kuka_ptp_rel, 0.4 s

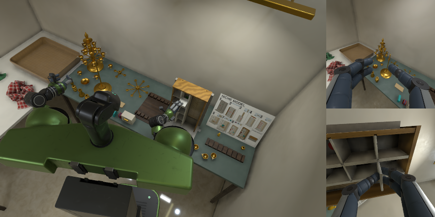R joints -16 -5 107 -46 -66 57, 605 -258 1148, 81 -57 14, -12 8 99, 0, tips 0 -9 144, 12 7 146, -12 7 146. L joints 49 11 141 70 -97 76, 501 436 1375, 91 25 -35, 26 -97 0, 34, tips 0 26 145, 12 -25 147, -12 -25 146. Torso joints 786. Base. Camera -217 -183 2276, 56 2 -83, 14 -99 6

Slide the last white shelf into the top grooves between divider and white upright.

R: PTP_REL {A1 0.78, A2 1.45, A3 -1.79, A4 -0.50, A5 0.88, A6 0.66}
R: SET_thumb({thumb_x 0.0, thumb_y -1.1, thumb_z 0.2})
R: SET_index({index_x 0.0, index_y -1.1, index_z -0.1})
R: SET_middle({middle_x 0.0, middle_y -1.7, middle_z -0.6})
L: PTP_REL {A1 0.12, A2 -0.04, A3 0.13, A4 0.13, A5 -0.05, A6 0.05}
L: GRIP(33.6)
